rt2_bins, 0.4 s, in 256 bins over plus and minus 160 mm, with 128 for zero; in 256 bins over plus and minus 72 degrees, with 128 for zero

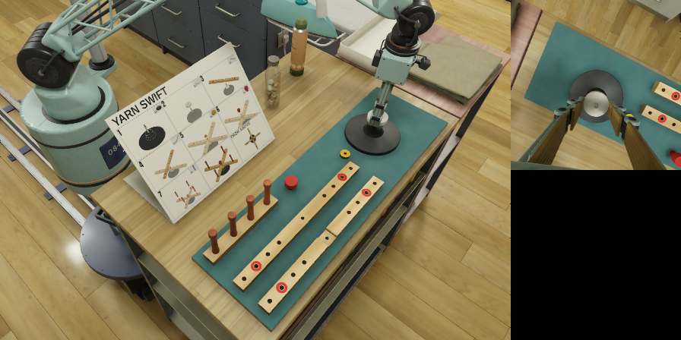R 938 337 120, -2 0 -100, -1 -100 0, 61. Base. Camera 951 -652 995, -25 56 -79, 92 40 0

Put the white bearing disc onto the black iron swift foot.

0 128 128 125 128 127 128 181 128 128 128
